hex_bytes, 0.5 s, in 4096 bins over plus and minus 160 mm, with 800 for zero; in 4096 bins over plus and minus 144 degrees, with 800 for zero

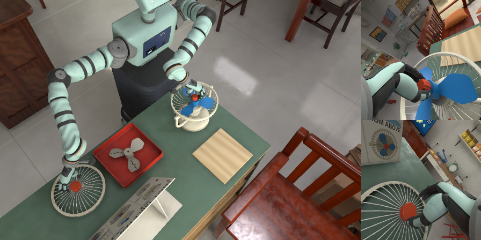R -443 1132 387, 0 100 0, -55 0 -84, 58, tips 12 4 105, 18 74 106, 3 75 106. L 75 1048 778, 0 100 0, -100 0 3, 24, tips 12 -21 104, 18 -57 106, 3 -58 104. Base. Camera 1230, 1 85 53, 100 -1 0

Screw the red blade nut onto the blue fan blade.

8008008008008008004788008008008008008008008008007F58148117FD7FC9FDE69800800800800800800800800800800800800
